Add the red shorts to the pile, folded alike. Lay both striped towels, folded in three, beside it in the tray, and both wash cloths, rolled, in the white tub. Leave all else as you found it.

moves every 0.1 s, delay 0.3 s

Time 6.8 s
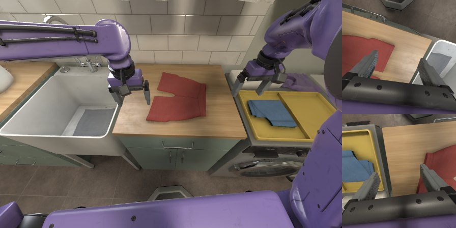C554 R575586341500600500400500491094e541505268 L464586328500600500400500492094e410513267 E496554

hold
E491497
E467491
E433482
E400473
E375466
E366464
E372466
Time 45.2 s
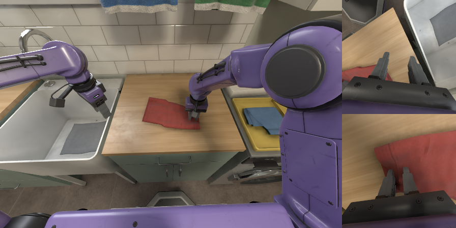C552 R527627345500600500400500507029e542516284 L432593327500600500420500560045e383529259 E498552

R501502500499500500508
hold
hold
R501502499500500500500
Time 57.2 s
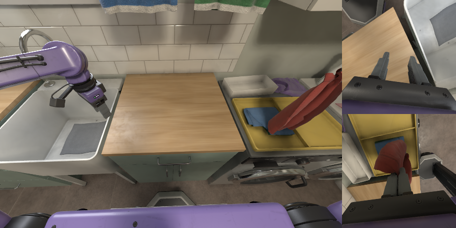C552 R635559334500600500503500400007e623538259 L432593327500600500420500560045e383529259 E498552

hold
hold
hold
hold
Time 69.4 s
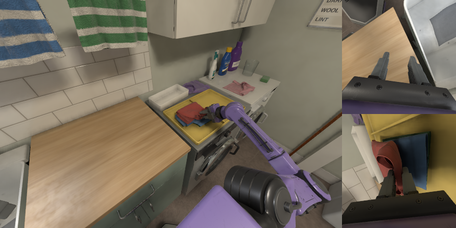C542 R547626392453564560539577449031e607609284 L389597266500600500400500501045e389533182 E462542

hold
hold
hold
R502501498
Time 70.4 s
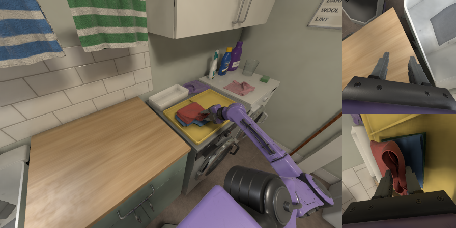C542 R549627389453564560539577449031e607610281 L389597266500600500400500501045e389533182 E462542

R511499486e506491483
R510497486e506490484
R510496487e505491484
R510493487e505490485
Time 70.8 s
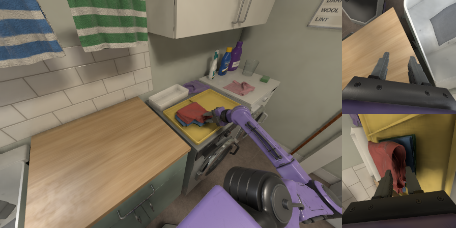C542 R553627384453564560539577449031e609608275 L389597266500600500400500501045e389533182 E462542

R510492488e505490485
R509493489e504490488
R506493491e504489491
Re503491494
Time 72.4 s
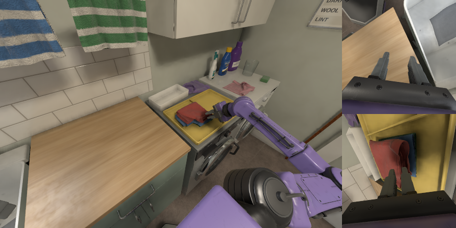C542 R550621387460577551547564440012e614591285 L389597266500600500400500501045e389533182 E462542

R497517503
R499519500
R500520500
R500520500
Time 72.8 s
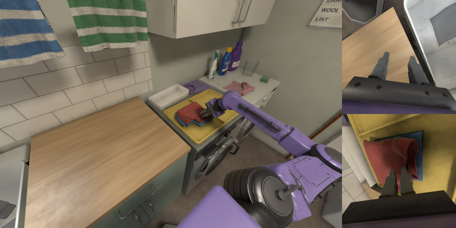C542 R547626390465582545551557435012e612586295 L389597266500600500400500501045e389533182 E462542

R500517500
R500511500
hold
hold
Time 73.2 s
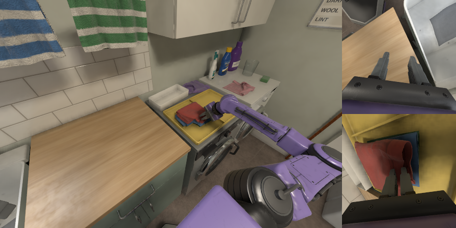C542 R547632390465582545551557436012e612587295 L389597266500600500400500501045e389533182 E462542

R500502500
hold
hold
R500491499
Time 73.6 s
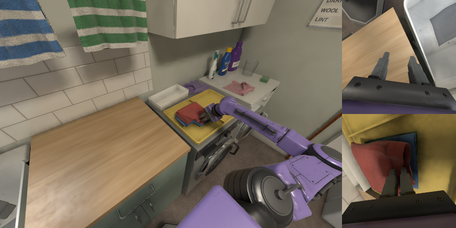C542 R547632390465582545551557436012e612587295 L389597266500600500400500501045e389533183 E462542

R499479499
R498465497501500501500
R496456495502500502505e500503498
R491452491507500505500
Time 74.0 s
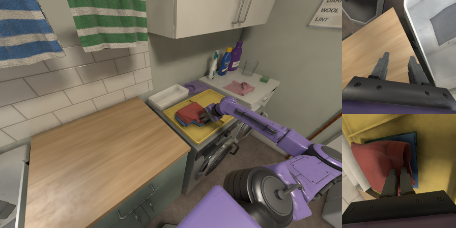C542 R547630390465582545551557435012e612587294 L389597266500600500400500501045e389533182 E462542

R485453487512500509505
R478456480516500512500
R472459474517500514500
R471466472515500512500
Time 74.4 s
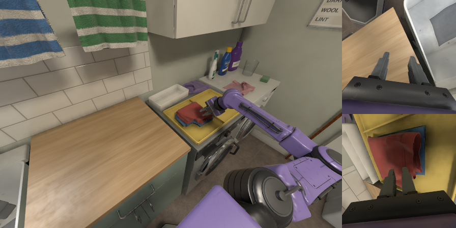C542 R545615387461577550548563439023e613588292 L389597266500600500400500501045e389533182 E462542

R474474475512499510500
R483485483508499506500
R491493492504499504503
hold
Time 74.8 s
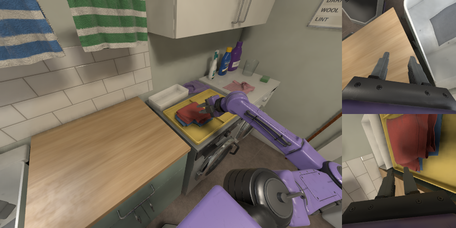C542 R536603379452561563538579452023e613594283 L389597266500600500400500501045e389533183 E462542

hold
R500501500500500500500
hold
hold
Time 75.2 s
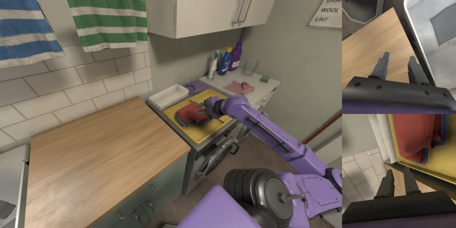C542 R534602377449557564535582455026e613595280 L389597266500600500400500501045e389533182 E462542

hold
E502499
E519492
E547480
E578467
E596459
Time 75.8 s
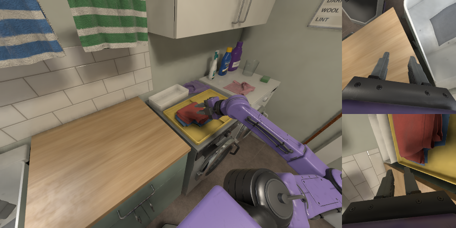C542 R536602376450557565535582454026e614596278 L389597268500600500400500502045e388533184 E463542

E592460
E567471
hold
hold
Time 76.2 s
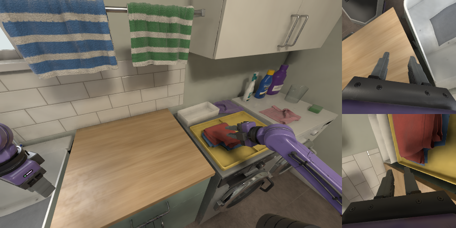C533 R583605354475557578517582445026e624599235 L409600301500600500407500536045e380536222 E483533

hold
hold
hold
hold
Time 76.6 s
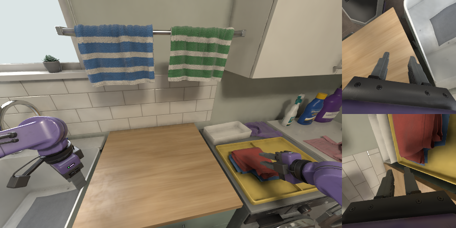C530 R599607341485557581510582444026e624600219 L419601311500600500412500548045e380537237 E490530

R498496503498499503500 L504497504501500497500
R495493506496498507500 L509493508503500494500
R492489510493497512500 L516488514506500489500e494509501
R489486513491496516500 L521485519508500485497
R488483515490495518500 L524483521510500483500
R487481516489494520500 L525482522510501482500
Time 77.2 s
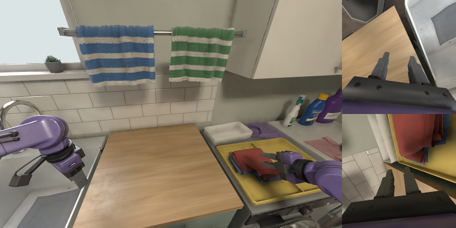C530 R598605343480559578506580441026e626598222 L421600313505600503412503548045e380538237 E490530

R487480516489494520500 L526481522510501482500
R487480516489494520500 L526480523510501482500
R487480516490494520500 L526481522510500482500
R487480516490494520500 L525480523511500482500
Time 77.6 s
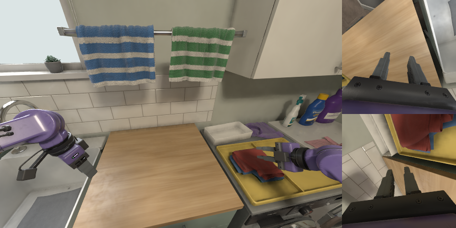C530 R594600347465562570495573432026e629593232 L428595319522597512414514549042e378542238 E490530

R487480515490494520500 L526480522511500482500
R487479515489494519500 L525479522510501482500
R488479515489494519500 L526479522510501482500
R488479516489494519503 L525479522510501482497
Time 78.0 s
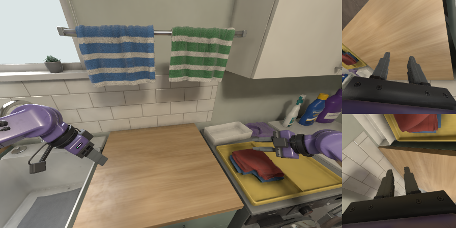C530 R589593353444559558483560422026e631588243 L438587328543587524419526552042e377544240 E490530

R488478516490495520500 L525479522510500482500
R488478516490495520500 L524479521510500481500
R488478515490495520500 L525479521510500481500
R489478516489494520500 L525479521510501481500
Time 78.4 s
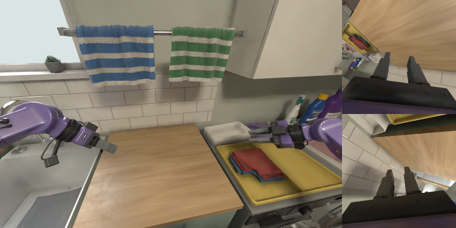C530 R586587357430553548478547415029e631583253 L445581334558575532425535556039e376547242 E490530

R489478516489494520500 L524478521510501482500
R489478516489494520500 L524478521510500482500
R489477516489495520500 L524478521510500482500
R489477516490495520500 L523478520511500482497
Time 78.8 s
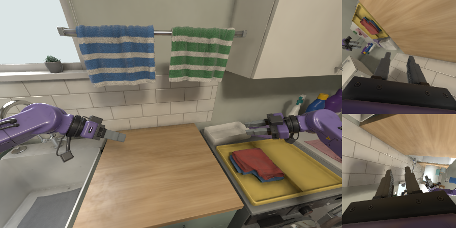C530 R582579363417541537474530408029e629577262 L454574342572557539433543561039e376550246 E490530

R490476516490495519500 L522477520511500482500
R490477516490494519500 L522477520510500482500
R490477516489494520500 L523477520510501482500
R490477516489494520500 L522477520510501481500
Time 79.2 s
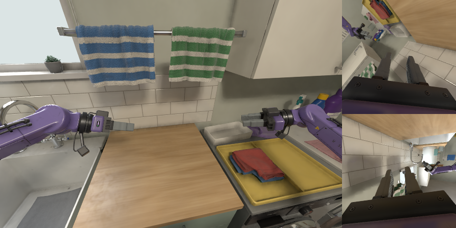C530 R578572368407525527475513404029e625573272 L462567349582537544443548566036e376554252 E490530

R491477516489495520500 L522478520510500481500
R491476517489495520503 L521478520510500481500
R491476517489494520500 L522477519510500482500
R491476517490494520500 L521477519510500482497
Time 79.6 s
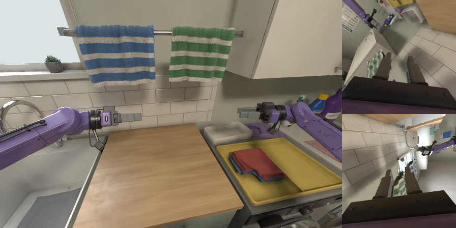C530 R575563374402504518482493402029e620570281 L470558356588511546455551573036e378562259 E490530

R492477517490494520500 L522477519510501482500
R492477517489495520500 L521477519510501482500
R493477517489495520500 L521477519510501482500
R493476517489495520500 L520477519510500481500
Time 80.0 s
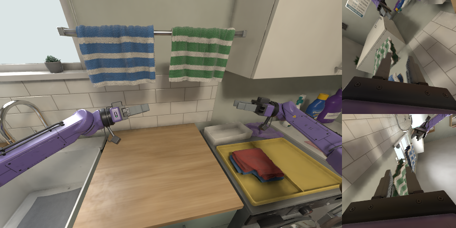C530 R572556379402486513490480403032e613570290 L476552362588491546464551578033e383572268 E490530

R493476517489494520500 L520477519510500481500
R493477517490494520500 L519478518510500481500
R494480516491495517500 L516481516509500484500
R496484513493496514500 L513485512507500487500e537527515
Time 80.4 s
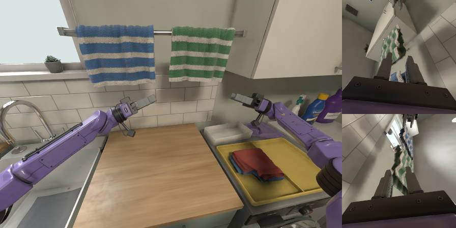C530 R569549385407466510502466406032e606572297 L483544368585468543475548584033e394585278 E490530

L508491507e526518510
R499495503 L504495502502500496500e514510505
R500498500499500501500 L501498500e504503501
Le501501500
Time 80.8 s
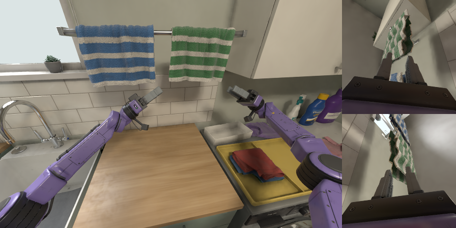C530 R568542390414450509515459410032e600573302 L488538374578450539483543589033e406594284 E490530

hold
hold
hold
R497498502 L502498503
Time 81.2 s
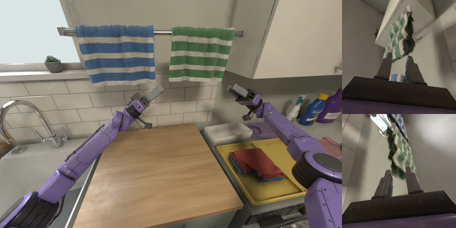C530 R568542390415448509516458411032e600574302 L489538374576448539484543589033e407595285 E490530

R493496504 L503497506
R488493507 L506494511
R486492508 L508493514
R484491508 L511491514
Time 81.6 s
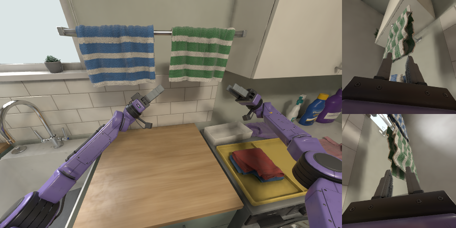C530 R566541391415448509516458411032e599573303 L490537375576448538484543589033e408594285 E490530

R484490506 L512490512
R483489503 L514490509
R484489500 L515489506
R484489498 L516489504
